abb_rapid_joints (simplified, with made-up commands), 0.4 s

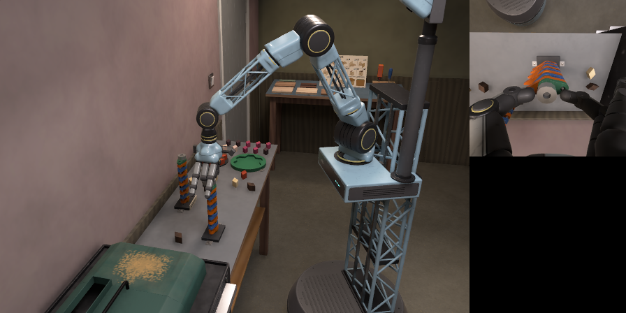R joints -29 28 -26 107 16 49 -72, 676 96 251, 0 0 -100, 38 92 0, 43, tips 0 -35 158, 30 125 157, 0 32 160, -30 125 157. Torso joints 556. Base. Camera 708 1483 1017, -8 -90 -43, -99 10 -2
MoveAbsJ [-28.9,27.6,-25.6,107.0,15.6,48.7,-72.2], v10, fine, tool0;
g_MoveTo 43.3;
Set_thumb [0.0,-34.5,157.6];
Set_index [30.3,124.6,157.1];
Set_middle [0.0,32.1,160.0];
Set_ring [-30.3,124.7,157.1];
Set_torso [556.0];
Set_base [0.0,0.0,0.0];

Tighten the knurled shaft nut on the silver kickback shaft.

MoveAbsJ [-21.4,26.3,-15.8,107.2,9.5,47.8,-110.3], v100, fine, tool0;
g_MoveTo 43.6;
Set_thumb [0.0,-34.6,157.6];
Set_index [30.3,124.4,157.8];
Set_middle [0.0,32.2,159.9];
Set_ring [-30.3,123.8,157.8];
